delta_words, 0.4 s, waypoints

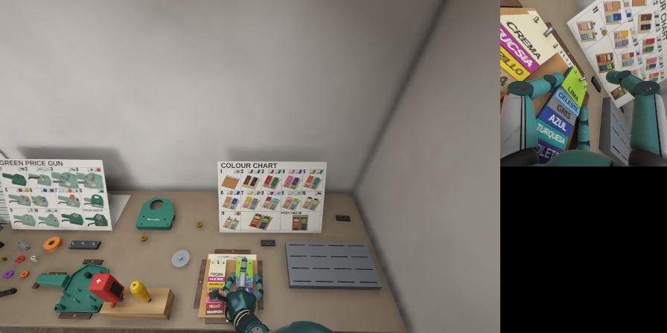R -20 797 320, 6 31 95, 88 -47 9, 77, tips 0 -44 153, 42 24 153, -41 24 153. Base. Head -55 43. Camera 841, 0 68 73, 100 0 0

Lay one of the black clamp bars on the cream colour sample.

R down 1 near 3 tipaway 0 open 13t500491499i505503500m495503500 B500500500 E501500
